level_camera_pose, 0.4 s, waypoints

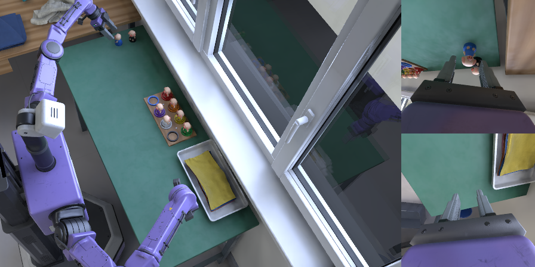R 109 1538 526, 12 99 7, 87 -14 47, 40. L -266 1595 1466, 57 82 -7, 12 0 99, 55. Base. Camera 2410, 9 86 50, 99 -11 0
R527884382512599507587486547040 L434899617557582493512500599055 B500500500

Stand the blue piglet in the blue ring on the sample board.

L440906617556582490517500599055
